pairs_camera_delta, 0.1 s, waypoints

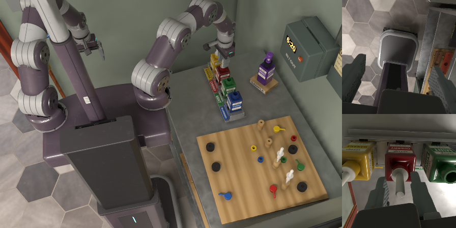R 247 -247 1717, 7 54 84, 46 73 -51, 34. L -348 -239 1588, 8 54 84, 98 -20 4, 94. Base. Camera 1511, -8 -54 -84

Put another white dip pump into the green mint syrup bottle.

R: position x=+0 y=-10 z=-24 rotation rx=-0.2 ry=+0.7 rz=+0.0 | L: position x=+0 y=+0 z=+0 rotation rx=+0.1 ry=+0.0 rz=+0.0 | base forward=+0 left=+0 turn_left=+0.0
